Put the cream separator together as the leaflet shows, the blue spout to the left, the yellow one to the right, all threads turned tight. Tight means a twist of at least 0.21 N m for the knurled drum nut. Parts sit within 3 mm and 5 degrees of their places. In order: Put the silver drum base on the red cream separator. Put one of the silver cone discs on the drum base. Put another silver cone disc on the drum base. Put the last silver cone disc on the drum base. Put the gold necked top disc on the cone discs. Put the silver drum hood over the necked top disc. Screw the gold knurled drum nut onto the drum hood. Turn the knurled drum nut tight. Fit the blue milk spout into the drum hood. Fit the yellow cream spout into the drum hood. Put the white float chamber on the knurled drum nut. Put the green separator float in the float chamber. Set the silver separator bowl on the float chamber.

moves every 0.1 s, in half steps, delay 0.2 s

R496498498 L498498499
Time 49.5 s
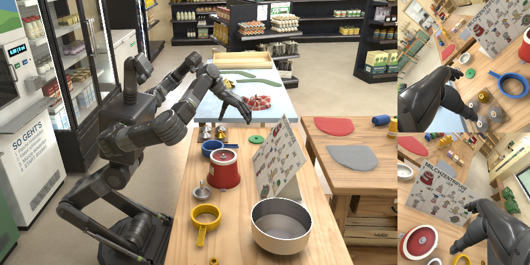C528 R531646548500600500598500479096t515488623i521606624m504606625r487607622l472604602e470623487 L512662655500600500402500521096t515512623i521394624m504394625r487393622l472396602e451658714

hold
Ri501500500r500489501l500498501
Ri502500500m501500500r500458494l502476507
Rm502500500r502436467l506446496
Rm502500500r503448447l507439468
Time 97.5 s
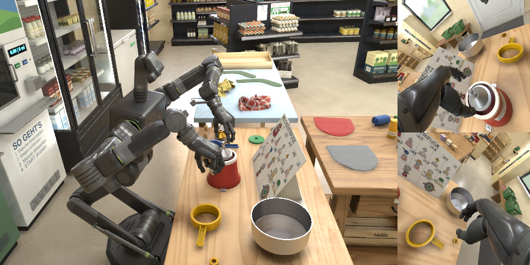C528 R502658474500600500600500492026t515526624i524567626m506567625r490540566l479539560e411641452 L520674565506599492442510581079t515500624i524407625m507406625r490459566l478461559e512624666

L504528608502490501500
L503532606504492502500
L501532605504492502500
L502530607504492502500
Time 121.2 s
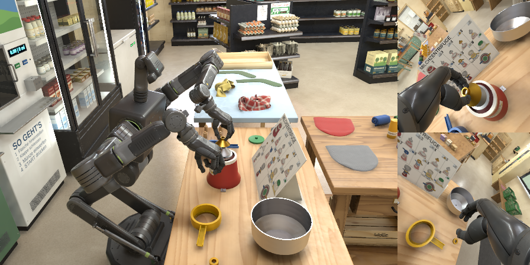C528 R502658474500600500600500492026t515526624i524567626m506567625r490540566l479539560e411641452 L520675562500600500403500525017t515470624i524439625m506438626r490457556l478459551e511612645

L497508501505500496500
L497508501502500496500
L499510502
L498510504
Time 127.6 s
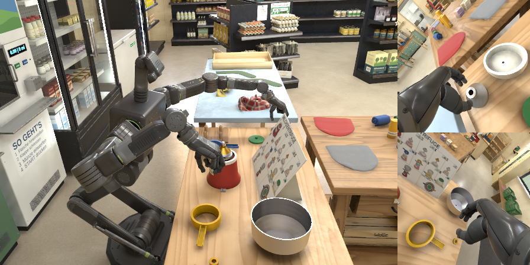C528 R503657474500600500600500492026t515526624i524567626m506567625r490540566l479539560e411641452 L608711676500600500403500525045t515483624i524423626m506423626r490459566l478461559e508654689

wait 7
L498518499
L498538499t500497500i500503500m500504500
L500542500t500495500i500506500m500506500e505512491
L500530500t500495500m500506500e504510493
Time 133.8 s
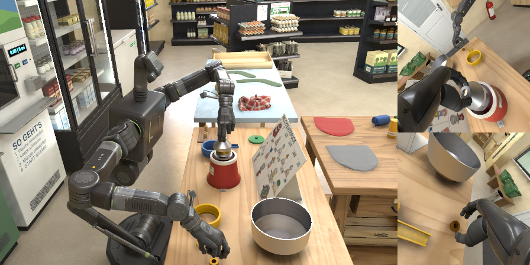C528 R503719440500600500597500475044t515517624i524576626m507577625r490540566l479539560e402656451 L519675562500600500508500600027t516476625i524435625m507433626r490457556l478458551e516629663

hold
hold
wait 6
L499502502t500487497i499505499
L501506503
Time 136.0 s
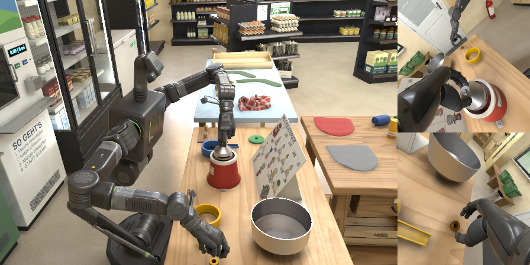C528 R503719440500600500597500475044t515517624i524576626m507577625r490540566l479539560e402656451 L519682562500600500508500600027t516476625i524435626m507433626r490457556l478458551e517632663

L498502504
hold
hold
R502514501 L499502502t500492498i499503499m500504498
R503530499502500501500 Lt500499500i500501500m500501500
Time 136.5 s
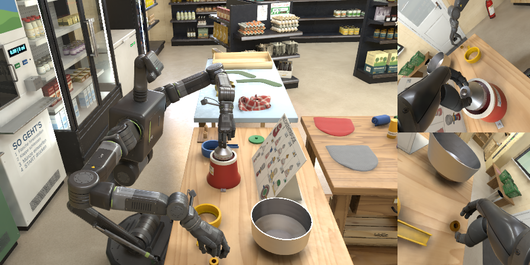C528 R503719440500600500597500475044t515517624i524576626m507577625r490540566l479539560e402656451 L519683562500600500508500600027t516476625i524435626m507433626r490457556l478458551e517633663

R500536500 Lt500501500i500499500m500499500
R499534502t500503500i500497500m500498500 Lt500501500i500498500m500498500
R499526502t500505500i500494500m500495500 Lt500502500i500498500m500498500
R499518502 Lt500502500i500497500m500497500
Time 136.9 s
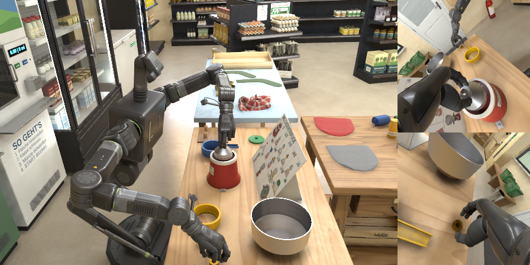C528 R503724440500600501597500475044t515517624i524576626m507577625r490540566l479539560e404656451 L519684562500600500508500600029t516477625i524434626m507432626r490457556l478458551e517633663

R498508504t500504500i500494500m500495500 Lt500506500i500492500m500493500r500501502l500501501
Rt500503500i500494500m500495500 Li500491500m500492500r500501504l501503503
Rt500503500i500494500m500495500 Lr500503505l501502505
Rt500503500i500494499m500495500 Lt499501500i499497500r500501506l500501503
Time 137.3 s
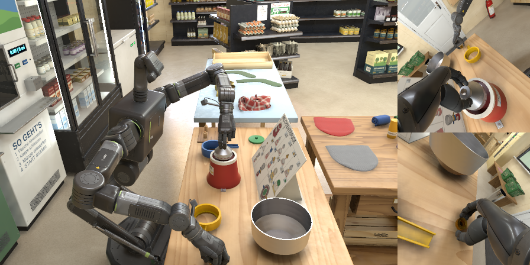C528 R503729440500600501597500475034t515522624i524570626m507572625r490540566l479539560e405656451 L519684562500600500508500600036t516480625i524430626m507428626r490458556l478459551e517634663

Rt500503500i500494499m500495500 Lm499500500l500500502
Rt500501500i500498500m500499500 Lr500499503l500500502
Rt500505499i499498499m500499499r500500499l500500499 Lr500500502
Rt501510498i499496499m500497499r500500497l500500497 Lr500500502
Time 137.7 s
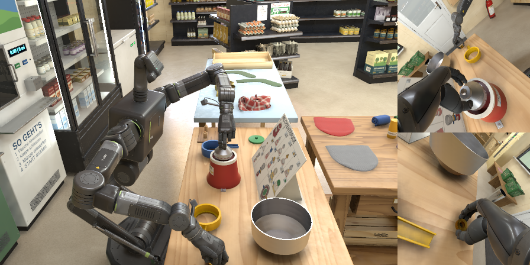C528 R503729440500600501597500475027t515524624i524565625m507566625r490540566l479539560e405656451 L519684562500600500508500600046t515484625i524423626m507423626r490460563l478461556e517634663

R499494502t501512497i499495498m499496498l501500497 L498494504l501500502
R500470504r500500497 L498470504r500500501e496482498
R501444512i499493498m500494498r500500497l501501497e495502502 L498444508t500501500i500498500m500498500e490472502
R504430539500498500500 L493436535t500507500i500492500m500492500l500500501
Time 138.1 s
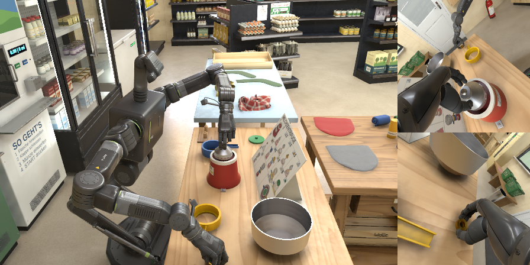C528 R503729440499600501597501475025t515525624i524564625m506566625r490540563l479539557e405656451 L519683562500600501508499600046t515484625i523423626m506423626r490459565l479461558e517633663

R507432567500494500500r500500497 L488448566t500513500i500487500m500487500
R512438588498492499500t501511498i499494499r500500497l500500498 L482480590t500517500i500484500m500484500
R512450597500492500500 L482516599t500518499i500483499m500483499e464524589
R513456600500492500500r499501497l500500498 L482546597t500517498i500484499m500483500e461536586
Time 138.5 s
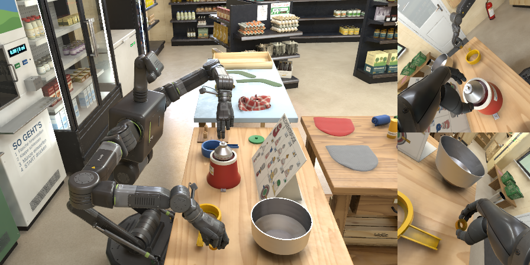C528 R505715449500600500598500478025t515525624i524564625m507566625r491540560l479540554e403656451 L518672571500600500508500600064t515492625i523413626m506413626r490460566l479461559e513629670

R514456598500492500500e531482496 L482558590e460544580
R513456595500492500500e539476496 L483564584i500495499m500494500e457546577
R512454597500492500500r500501499l500501499e544470498 L483564584e447546574
R511458599502492501500 L484566586
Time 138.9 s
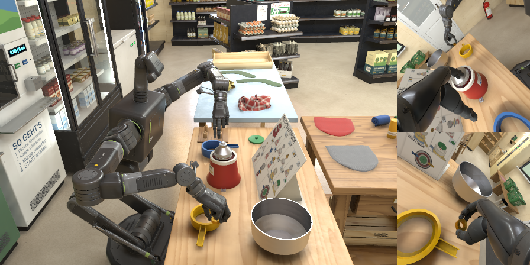C528 R508705470500600500599500484025t515525624i524564626m507566625r490541557l479540552e407654450 L514682591500600500508500600096t515512623i524395624m506394626r490460566l479461559e505637689

R513454600502492501500 L483564588
R512456597500492500500r500501499l500501499 L482564585
R512456597500492500500e564458511 L484564582
R512456597500492500500e569450519 L487560563
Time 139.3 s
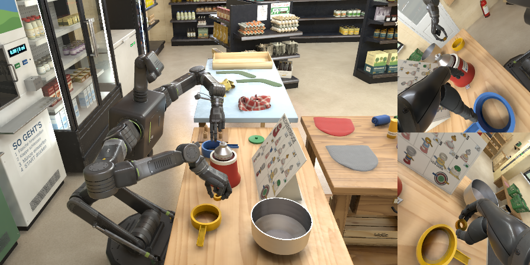C528 R510696491500600500599500489025t515525624i524564626m507566625r490542557l478541551e418647451 L510696609500600500508500600096t515512623i524394624m506394626r490460566l479461559e492648705

R512456597500492500500e571448524 L490552540
R513458595502492501500 L497540519
R512456597502492501500 L499528506
R513460595500492500500 L499516502
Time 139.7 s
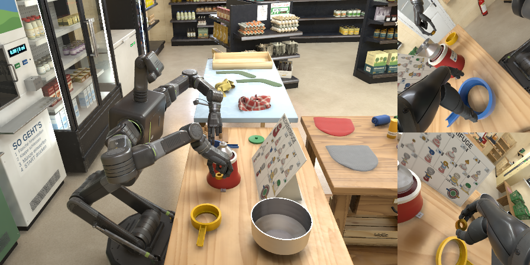C528 R513687513500600500600500495025t515525624i524564626m507566625r490542556l478542551e432637454 L508709621500600500508500600096t515512623i524394624m506394626r490460566l479461559e479655714

R513462600500490500500e571450549
R511466599500492500500e569450557
R512468601501492498500e567454562
R511472599503492499500
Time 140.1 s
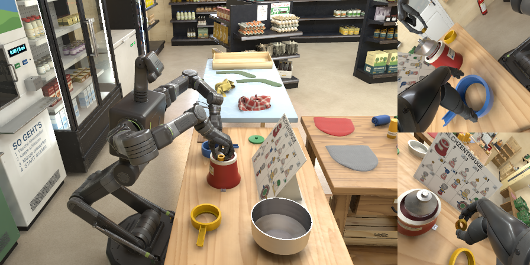C528 R516679534499600500600501502025t515525624i524564626m507566625r490542556l478542551e449627464 L508712622500600500508500600096t515512623i524394624m506394626r490460566l479461559e478656714

R510474596502492501500
R509478582500494500500
R506486562501496498500
R503498538501496498500
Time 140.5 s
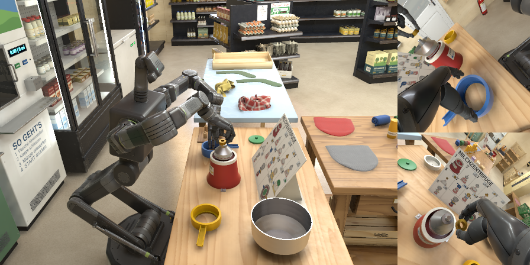C528 R519674555499600500600501507025t515525624i524564626m507566625r490542556l478542551e463618478 L508712622500600500508500600096t515512623i524394624m506394626r490460566l479461559e478656714

R500510518
R500510504
hold
hold
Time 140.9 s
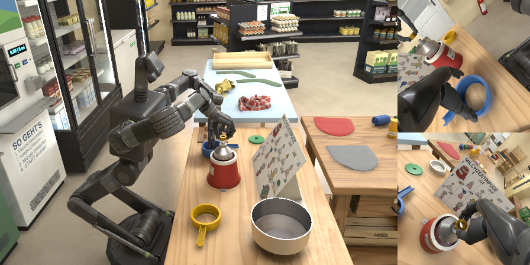C528 R520674563500600500600500510025t515525624i524564626m507566625r490542556l478542551e469617486 L508712622500600500508500600096t515512623i524394624m506394626r490460566l479461559e478656714

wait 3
R496498495 L498498495
hold
R497498496 L497498496
hold
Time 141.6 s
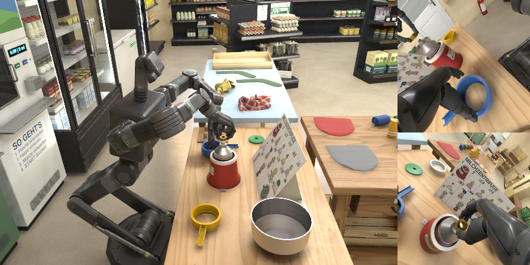C528 R520675563500600500600500510025t515525624i524564626m507566625r490542556l478542551e469617485 L508712622500600500508500600096t515512623i524394624m506394626r490460566l479461559e478656714

hold
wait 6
R498504499
R497508496
R497510496
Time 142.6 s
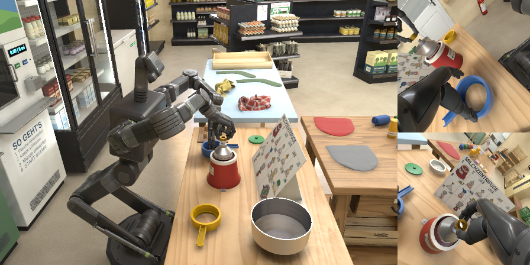C528 R520675563500600500600500509025t515525624i524564626m507566625r490542556l478542551e469617485 L508712621500600500508500600096t515512623i524394624m506394626r490460566l479461559e479656714

R496508498e501498503
R498510499
R498508499
R498508499
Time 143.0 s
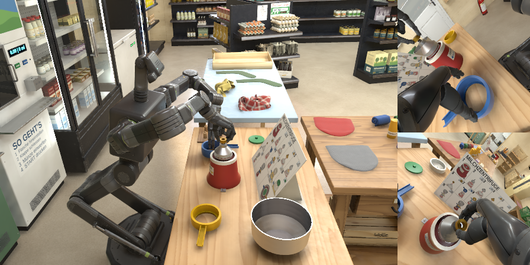C528 R520677562500600500600500510025t515525624i524564626m507566625r490542556l478542551e469618485 L508712621500600500508500600096t515512623i524394624m506394626r490460566l479461559e479656714

R498504499
hold
hold
R498500499500542500500t501514496i499494498m499495498r499501500
R499500497502586501500t501517496i499492498m499493498e526460575
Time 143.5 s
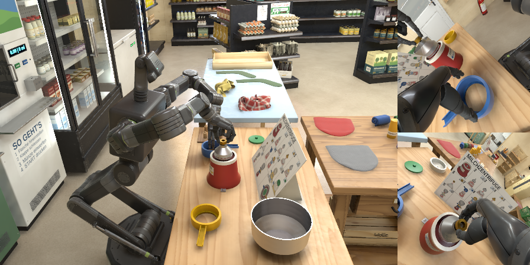C528 R520679562500600500600500510025t515525624i524564626m507566625r490542556l478542551e470618485 L508712621500600500508500600096t515512623i524394624m506394626r490460566l479461559e479655714

R499498497500604500500
R497498496497602501500t503517496
R497498496497604501500m500492497
R497500496500604500500e527490589
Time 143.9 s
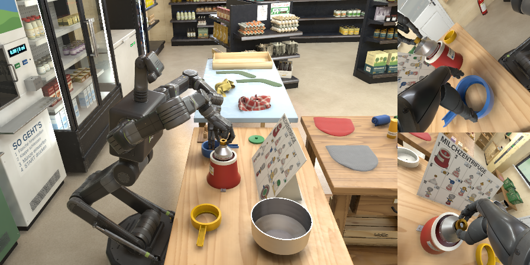C528 R520679562500600501592501461024t514526624i524564626m506566625r489543556l478542551e474612498 L508712621500600500508500600096t515512623i524394624m506394626r490460566l479461559e479656714

R496500495498602499500
R496498495498604499500e521504572
R497498496500604500500e531530553
R496498498500602500500e539552530
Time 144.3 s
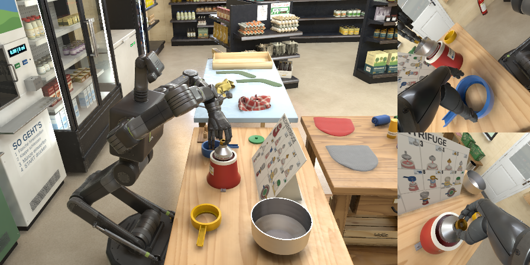C528 R520679562500600501540501408024t515526624i524564626m506566625r489543556l478542551e480610515 L508712621500600500508500600096t515512623i524394624m506394626r490460566l479461559e479655713

R496500495499602502500
R496500495500602500500e514518525
R495498497500602500500e503506515
R495498497500602500500
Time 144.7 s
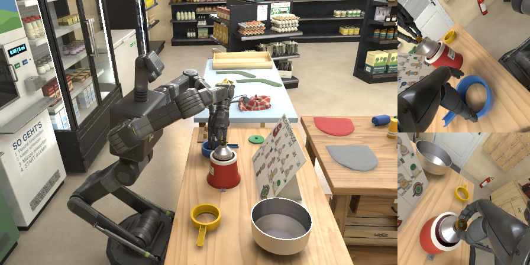C528 R520679562500600500464500407024t515525624i524563626m506566625r489543556l478542551e486618523 L508712621500600500508500600096t515512623i524394624m506394626r490460566l479461559e479655713

R495498497500602500500e512532473
R495500497500596500500t502513497i499494498m500495498
R495502497500562500500t501505499i500498499m500498499e499506477
R496504498500522500500t500499500i500501500m500501500
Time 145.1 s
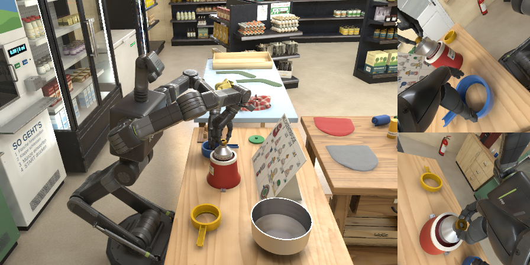C528 R520679562500600500409500458024t515525624i524563626m506565625r489543556l478542551e488621523 L508712621500600500508500600096t515512623i524394624m506394626r490460566l479461559e479655713

R496502498501462498500t501499500i500502500m500502500
R499502497501414498500t501499500i500503500m500502500e501492532
R500500500501392498500t500499500i500503500m500503500e494476537
R500498500500384500500t500497500i500506500m500504500r500499501l500499501
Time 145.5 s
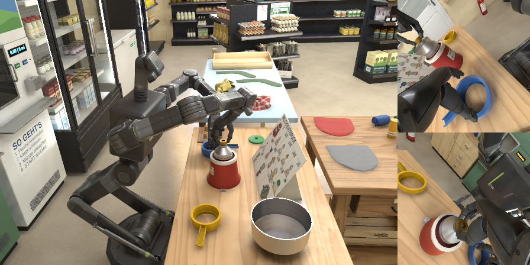C528 R519680561500600500404500473027t515523624i524564625m506566625r489543556l478542551e488622521 L508712621500600500508500600096t515512623i524394624m506394626r490460566l479461559e479655714

R499496497500384500500i500507500m500504500r500500503e493490492
R499496497500388500500t500499500i499505500r500499504l501498505
R500498500501388498500t500501500r501497504l501499504e474460481
R502496501501388498500t500502500r500498506l501498504e455432483
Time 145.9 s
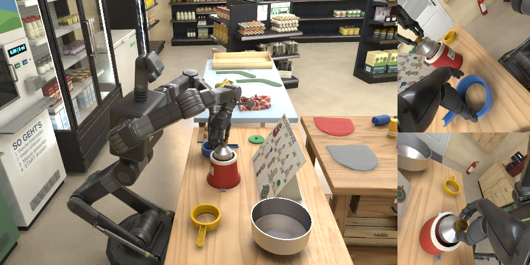C528 R520680561500600500454500411035t515520624i524570625m506571625r490542557l478541551e486618524 L508712622500600500508500600096t515512623i524394624m506394626r490460566l479461559e479656713

R497496501500390500500r500499505l500499505
R497498501500388500500
R498500499500388500500r500500502l501500502
R498498499500390500500l501500501
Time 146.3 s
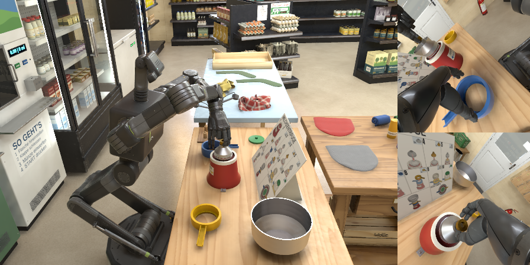C528 R520680562500600500536501407035t515521624i523572625m506572625r490540564l479539557e479609517 L508712621500600500508500600096t515512623i524394624m506394626r490460566l479461559e479655713

R497498501501390498500r500500501
R496498503503390499500
R495498502502392501500
R496498498502394501500t500502500i500498500m500499500e468556415
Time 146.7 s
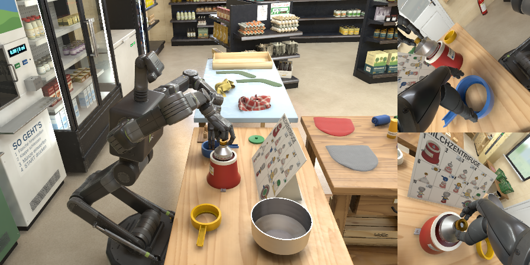C528 R520680562500600500593500464035t515522624i523572625m506572625r490540566l479539559e474612497 L508712621500600500508500600096t515512623i524394624m506394626r490460566l479461559e479655713

R496498498502400501500t500505500i500495500m500496500
R498498499503410499500
R498496499503428499500t500505500i500495500m500496500
Rt499500500i500495500m500496500
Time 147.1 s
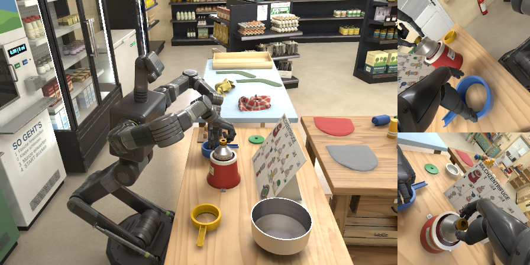C528 R520680562499600499591501541032t515524624i523570625m506571625r490540566l479539560e468623479 L508712621500600500508500600096t515512623i524394624m506394626r490460566l479461559e479656714

R501498498502508501500i500495500m500501500e498490504
R500498500502550501500t499503499i500499500m500499500
R498500499500578500500t501512498i500498499m500497499r500500499l500501499
R499500497500594500500t502518496i499495498m500494498r500500497l501500497
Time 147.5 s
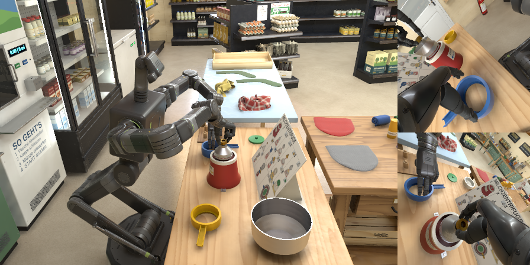C528 R520680562500600500577500564027t515524625i524565626m506567625r490540566l479539560e467628476 L508712621500600500508500600096t515512623i524394624m506394626r490460566l479461559e479656714

R501498498500600500500t504520494i499492497m500492497e526442575
R502498496498606499500t503518495r500500497l501500497
R502498496497610501500r500500497l501500497
R502498496497612501500e534464606
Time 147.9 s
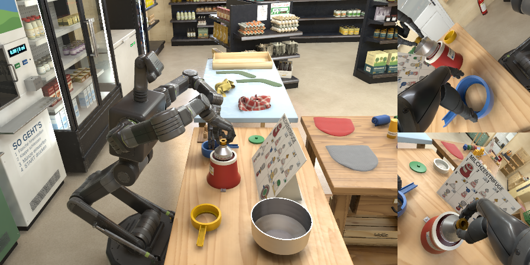C528 R520680562499600501600501504024t514527624i524565625m506567625r490540564l479539557e470617487 L508712621500600500508500600096t515512623i524394624m506394626r490460566l479461559e479655714

R500498496498610499500t503518495r500500497l500500498
R498496495498612499500
R498496495499610502500r500501497l500501498e527502582
R498498495499612502500
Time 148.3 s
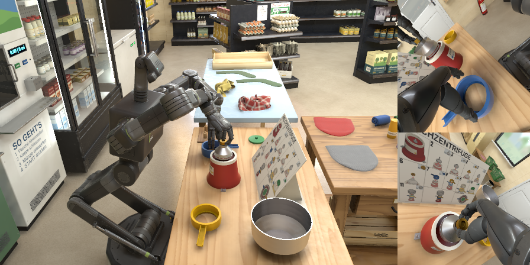C528 R520680562500600501571501430024t515526624i524565625m506567625r490540561l479539554e477609508 L508712622500600500508500600096t515512623i524394624m506394626r490460566l479461559e479656713

R496496495500612500500e536540547
R496496495500612500500t503518495r500501498l500501499e541558526
R495498493499612502500e528542524
R494498494499612502500e514518525
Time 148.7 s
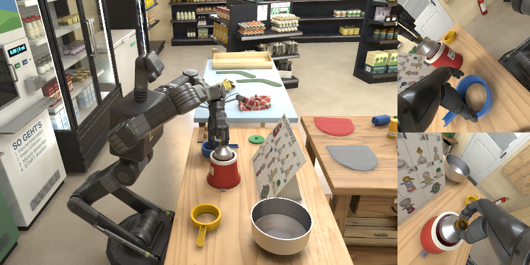C528 R520680562501600501498501400024t515527624i524565625m506567625r490541558l479540553e483613521 L508712622500600500508500600096t515512623i524394624m506394626r490460566l479461559e479655713

R495496497499610502500r499501499l500501499e508514511
R495496497502608501500e515530485
R493496496502608501500t503517495i498493498m500494498
R495498497501582503500t501508498i499497499m500497499
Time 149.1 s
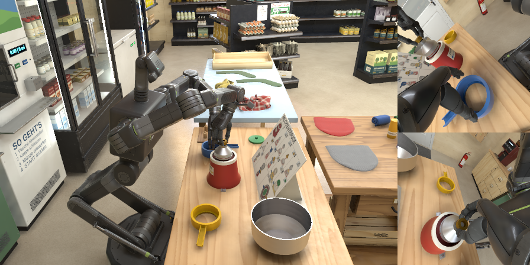C528 R520680562501600500425500434024t516526624i524565625m506566625r490542557l478541552e487619525 L508712622500600500508500600096t515512623i524394624m506394626r490460566l479461559e479655713

R494498499501542503500t501500500i500501500m500501500r501499500l500499501
R494498499502482501500t500499500m500501500
R496498498502426501500t501499500i500502500m500502500e501492532
R498498499502394501500t501499500i500503500m500503500e495476543
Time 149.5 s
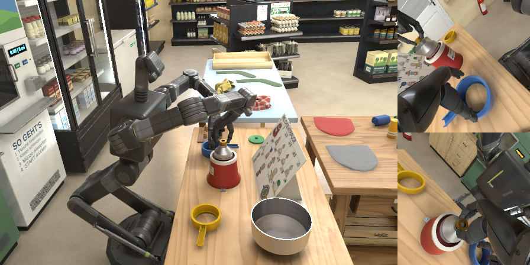C528 R520680561500600499401500485026t515525624i524565625m506567625r490542556l478541551e488623519 L508712621500600500508500600096t515512623i524394624m506394626r490460566l479461559e479655714

R500498500502388501500t500498500i500504500m500504500
R498498499500386500500t499498500m500502500
R498498499500386500500e496496482
R500498500500388500500i500501500r500499502l501500502e481472481
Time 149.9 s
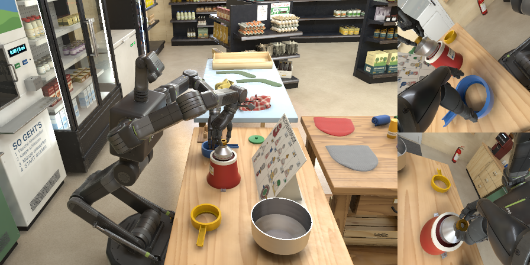C528 R520680561500600500432500427032t516522625i524568625m506570625r491541556l478541552e487619524 L508712622500600500508500600096t515512623i524394624m506394626r490460566l479461559e479656714

R502498501500390500500i500501500r500500503e458436489
R499496502500390500500i500502500m500501500r500499503e455440474
R497496501500388500500t500501500r499501505l500500502
R496498500500390500500r499500504e481508415
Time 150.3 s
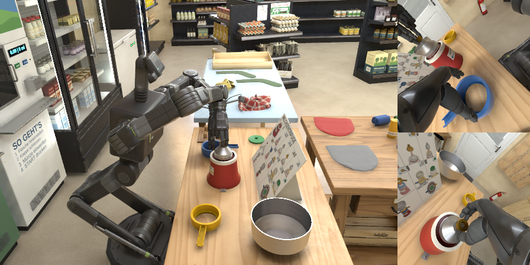C528 R521680561500600500509500400034t515521625i524570625m506571625r491540558l479540553e482612521 L508712621499600500508500600096t515512623i524394624m506394626r490460566l479461559e479656713

R498498499500390500500r500499503
R498498499502390501500r500499503l500500502
R497498501502388501500r500500502e466532398
R495498502503390499500r500500502
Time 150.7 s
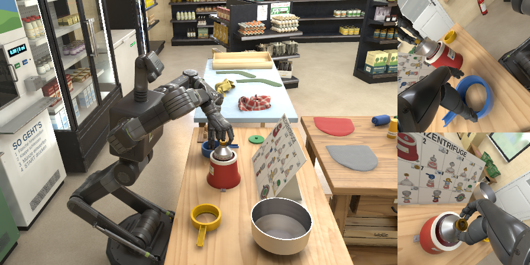C528 R520680562499600500580501440035t515522625i524572625m506572625r490540563l478540555e476610504 L508712621500600500508500600096t515512623i524394624m506394626r490460566l479461559e479655713

R495498502503392499500t500502500i500501501r500500502l501499503
R496500498502398501500t500506500i500497501m500496501
R499498497502408501500i500496500
R498498499503420499500t500506500i500494500m500495500e489544465
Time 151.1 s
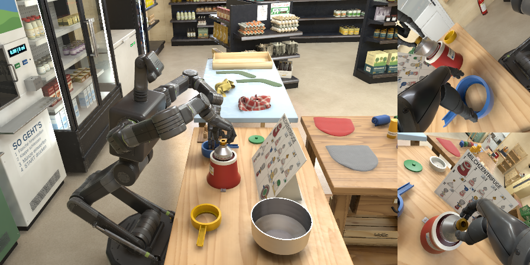C528 R520680563499600500598501518035t515522625i524572625m506572625r490540565l478540557e469620484 L508712621500600500508500600096t515512623i524394624m506394626r490460566l479461559e479655714

R497498496503456499500t499501500i500494500m500494500
R498496495t499500499i500495500m500499499
R498498495502502501500i500494500
Rt499508498i499498499m500496498r500500499
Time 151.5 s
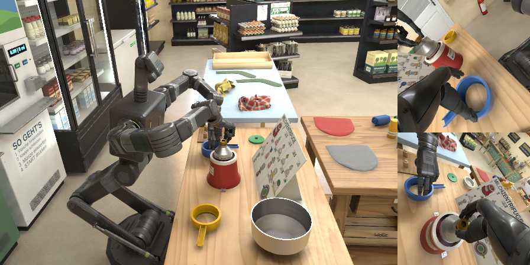C528 R520680562500600500574500567026t517525625i524566626m506568626r490540566l479539559e466628475 L508712621500600500508500600096t515512623i524394624m506394626r490460566l479461559e479656714

Rt500515497i499496498m500493498r500500497l500500498
Rt501517497i499495498m500492498
R498498499500508500500t501515497i499493498r500500497l501500497
R498498499500536500500r500500497
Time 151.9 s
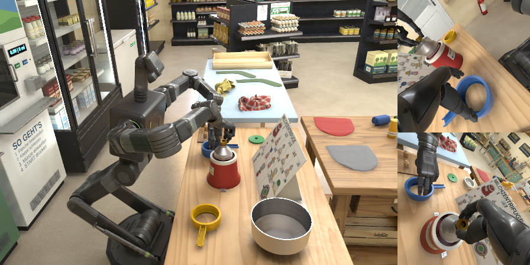C528 R520680562500600500575500567025t516526624i524565626m507567625r490540565l479539559e466629475 L508712621500600500508500600096t515512623i524394624m506394626r490460566l479461559e479656714

R498498499499566502500r500500497l501500498
R498498499499586502500r500500497l500500498
R498498499498596499500
R498498499498604499500r500500497l500500498e531442587
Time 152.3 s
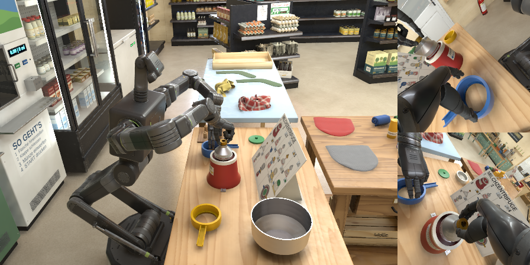C528 R520680562499600500589501545024t516527625i524565625m507568626r490540562l479539556e467624478 L508712621500600500508500600096t515512623i524394624m506394626r490460566l479461559e479656714

R498498499500608500500m499491497l500501498
R498498499500610500500r500501498l500501498
R498498499498612499500r500501498l500501498e532470605
R498498499498610499500t502513496
